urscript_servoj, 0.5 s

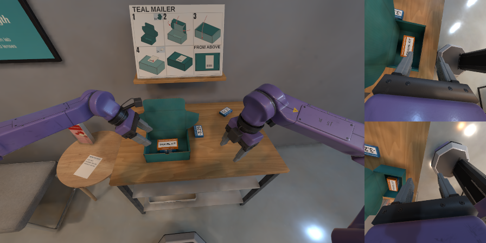R joints 98 68 98 127 69 114 91, 389 -201 245, 0 15 -99, -92 -38 -5, 61. L joints 109 54 74 106 105 71 -66, 490 103 230, 0 -57 -82, -100 0 0, 60. Torso joints 645. Base. Head -5 45. Camera 131 -7 663, 70 -6 -71, -8 -100 0
servoj([1.7138, 1.1854, 1.7121, 2.2215, 1.2016, 1.9907, 1.5887]) # right
rq_move(90) # right
servoj([1.9061, 0.9350, 1.2910, 1.8561, 1.8375, 1.2459, -1.1578]) # left
rq_move(91) # left
set_torso([0.645])
set_base([0.000, 0.000, 0.0000])
set_head([-0.0829, 0.7888])

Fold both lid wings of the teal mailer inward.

servoj([1.6491, 1.1313, 1.6655, 1.9653, 1.3565, 1.7387, 0.4106]) # right
rq_move(111) # right
servoj([1.8644, 0.9959, 1.2696, 1.6656, 1.8817, 1.3651, -1.4573]) # left
rq_move(121) # left
set_base([0.000, 0.000, -0.0005])
set_head([-0.0799, 0.7889])
